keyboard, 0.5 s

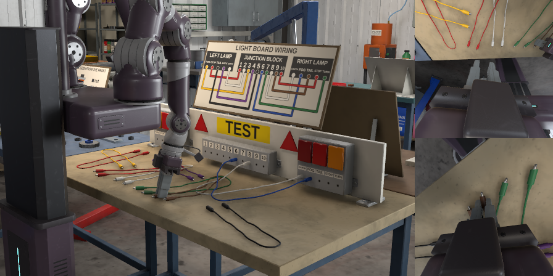R -138 515 1570, -23 97 -9, -37 0 93, 11. L -268 264 1818, -16 98 -9, 48 0 -88, 21. Base. Camera 530, 0 21 98, 100 0 0

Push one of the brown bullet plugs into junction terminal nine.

R> d28 r61 w17 e18 x11
